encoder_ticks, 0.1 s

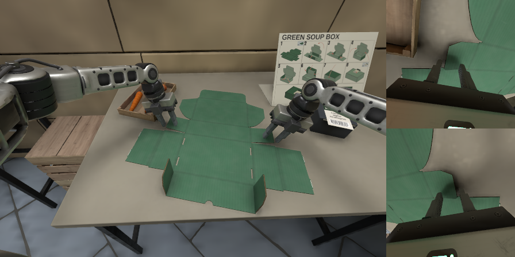R joints 75 32 -88 60 95 -72 25, 562 -190 29, 0 26 -97, 0 -97 -26, 40. L joints 81 32 -100 59 105 -67 22, 563 196 29, 0 -26 -97, -1 -97 26, 40. Torso joints 425. Base. Head 11 46. Camera 119 15 479, 68 13 -72, 19 -98 0
2899,2410,1052,2728,3134,1232,2335,40,2968,2407,910,2717,3248,1286,2303,40,425,0,0,2048,2172,2569

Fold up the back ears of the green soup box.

2877,2412,1070,2718,3150,1252,2310,40,2943,2409,931,2702,3267,1300,2274,41,425,0,0,2048,2171,2567
